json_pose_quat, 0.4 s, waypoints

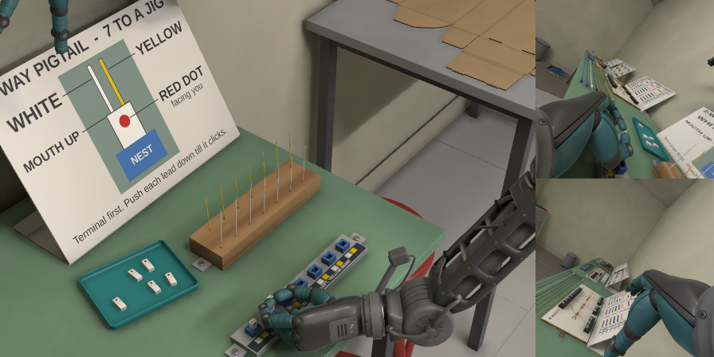R 517 -79 404, 40 7 -91, 90 15 41, 96, tips 15 -12 123, 21 106 124, 4 106 125, -13 107 122. L 345 187 45, 23 -95 -22, -97 -22 -10, 1, tips 17 -34 107, 19 -54 108, 7 -45 63, -11 -43 56. Base. Camera 830 818 941, -47 -61 -64, -79 62 -1
{"right": {"position": [0.517, -0.079, 0.404], "rotation": [0.134, 0.629, 0.748, 0.163], "gripper": 0.096, "thumb": [0.015, -0.012, 0.123], "index": [0.021, 0.106, 0.124], "middle": [0.004, 0.106, 0.125], "ring": [-0.013, 0.107, 0.122]}, "left": {"position": [0.345, 0.187, 0.045], "rotation": [0.360, 0.590, -0.512, 0.510], "gripper": 0.001, "thumb": [0.017, -0.034, 0.107], "index": [0.019, -0.054, 0.108], "middle": [0.007, -0.045, 0.063], "ring": [-0.011, -0.043, 0.056]}, "base": [0.000, 0.000, 0.000]}

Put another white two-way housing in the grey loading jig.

{"right": {"position": [0.517, -0.080, 0.405]}, "left": {"position": [0.348, 0.185, 0.042], "gripper": 0.000, "thumb": [0.018, -0.041, 0.103], "index": [0.020, -0.049, 0.105], "ring": [-0.011, -0.043, 0.055]}}
